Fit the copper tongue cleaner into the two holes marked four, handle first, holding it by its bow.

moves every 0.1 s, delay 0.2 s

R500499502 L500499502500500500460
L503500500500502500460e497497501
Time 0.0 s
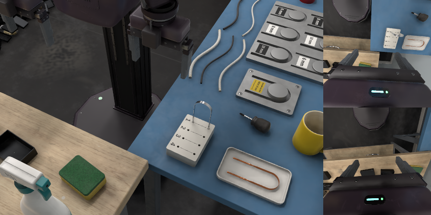C551 R421632415500600500588500452110e386547490 L501628384500600500588500452110e543561447

L508501496500506500460e493493505
R499500501 L517504490500512500460e492492504
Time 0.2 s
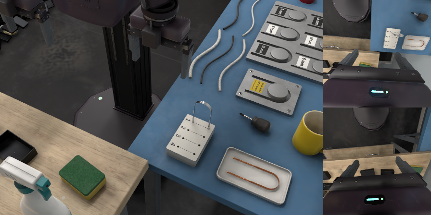C551 R421632415500600500588500452110e386547490 L501628384500600500588500452110e543561447

L527507485500518499469e494495500
L534510481500523499500e495498495
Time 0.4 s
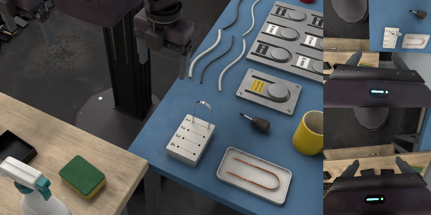C551 R421632416500600500588500452110e386547490 L503629382500600500585500447081e542559448

L537512478500526499500e498501491
L538514477499527499500e500504487
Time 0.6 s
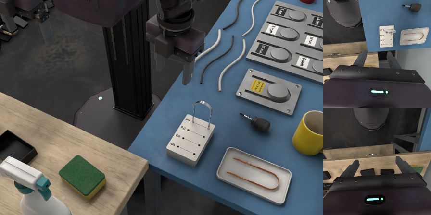C551 R421632415500600500588500452110e386547490 L510631378500600501575500434058e540558448

L537517478499526499500
L537520479499526499500
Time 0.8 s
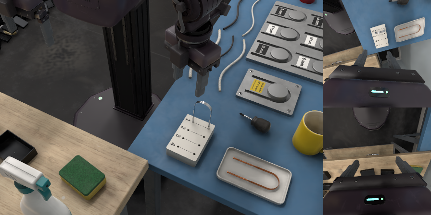C551 R421632415500600500588500452110e386547490 L518634373501600501561500420058e540558446

L536522479500526499500
L536524479500525498500e501509478
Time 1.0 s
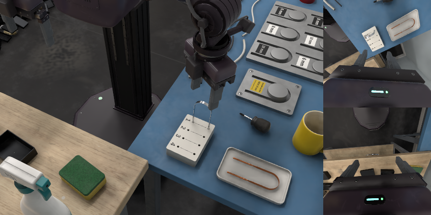C551 R421632415500600500588500452110e386547490 L527638368501600500544500410058e540559444

L535526479499524499500e507516477
L534528480499524499500e509518477
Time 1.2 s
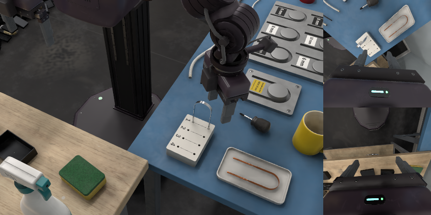C551 R421632415500600500588500452110e386547490 L535643363502600501525500403058e539560440

L533529481499523499500
L532530481499522499500
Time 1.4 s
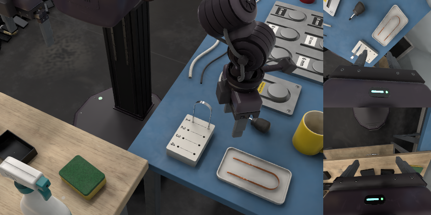C551 R421632415500600500588500452110e386547490 L545651357502600500502500400058e542565433

L530531481500522499500
L529531482500521499500
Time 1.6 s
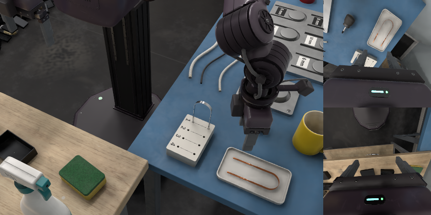C551 R421632415500600500588500452110e386547490 L550656354503600499490500401058e542567431

L527530484499520499500
L522524488499516499500
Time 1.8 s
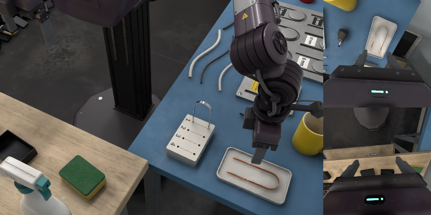C551 R421632415500600500588500452110e386547490 L557663349503600500473500404058e541570425

L514516492499510500500
L506508496499505500500
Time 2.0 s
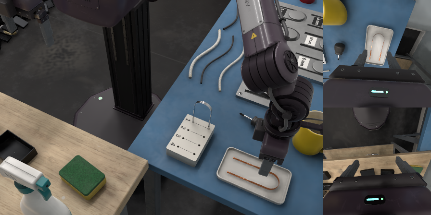C551 R421632415500600500588500452110e386547490 L563670346503600499460501409058e541574420

hold
L499499501
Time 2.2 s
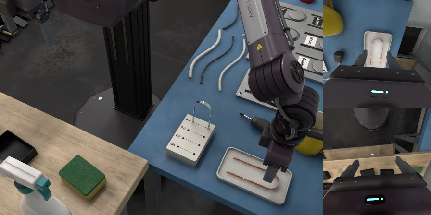C551 R421632415500600500588500452110e386547490 L566673344503600499454500411058e541577417

hold
hold
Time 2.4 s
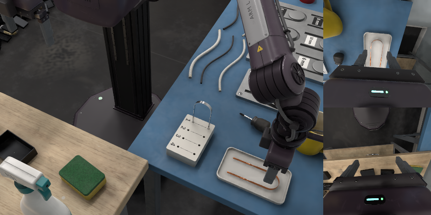C551 R421632415500600500588500452110e386547490 L566673344504600498453500412058e541577417

hold
hold
hold
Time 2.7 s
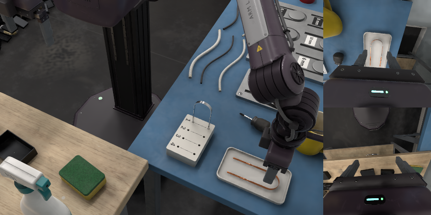C551 R421632415500600500588500452110e386547490 L566673344504600498453500411058e541577417

L499498503
hold
hold
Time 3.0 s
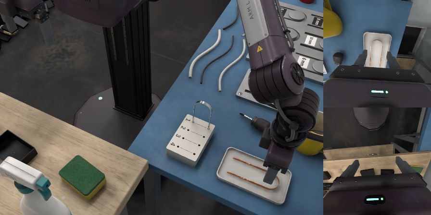C551 R421632415500600500588500452110e386547490 L566673344504600498454500411058e541577417

L500498502
hold
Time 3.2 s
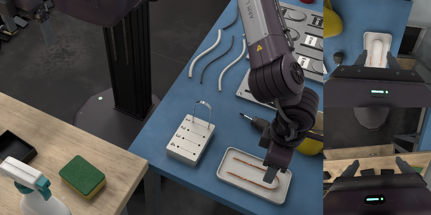C551 R421632415500600500588500452110e386547490 L566673344504600498454500411058e541577417

L499499502
L499505502
L500511501
L500519501500501500500
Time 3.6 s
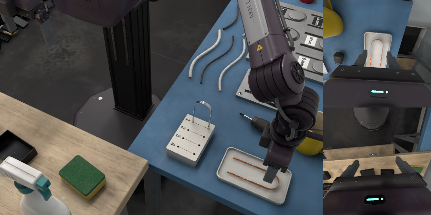C551 R421632415500600500588500452110e386547490 L566673344504600498454500411058e542577417

L500524502
L500522502
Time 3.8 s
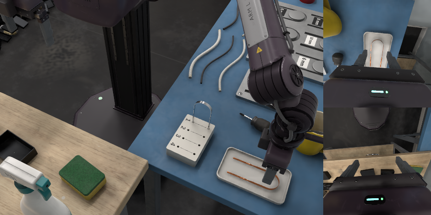C551 R421632415500600500588500452110e386547490 L566676344504600498454500411058e542578417

L500516501
L500509501
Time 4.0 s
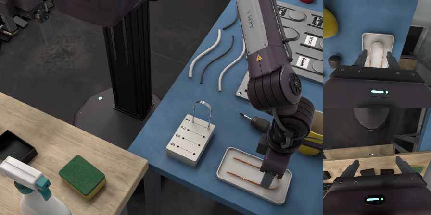C551 R421632415500600500588500452110e386547490 L566681344504600498453500412058e543581415

L500505502
hold
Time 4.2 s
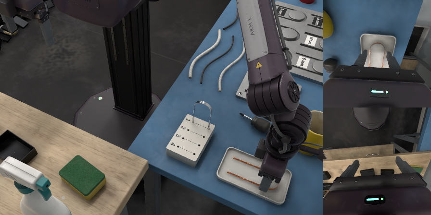C551 R421632415500600500588500452110e386547490 L566685344503600498453500412058e543583415

hold
L499499502499500499494
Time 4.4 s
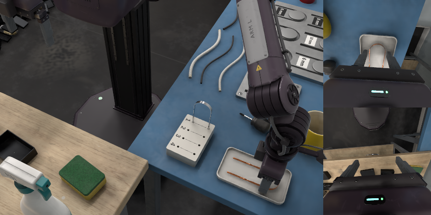C551 R421632415500600500588500452110e386547490 L566687344504600498453500412058e544584414

hold
L500499501500500500500
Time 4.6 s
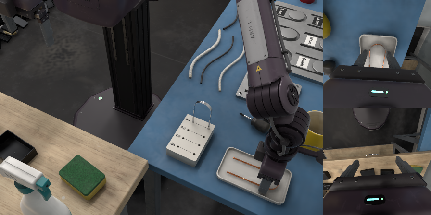C551 R421632415500600500588500452110e386547490 L566687344504600498453500412058e544584414

hold
L500499502500500500494
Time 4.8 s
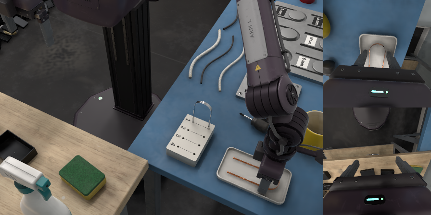C551 R421632415500600500588500452110e386547490 L566687344504600498453500412058e544583415

hold
L500498502500500500494
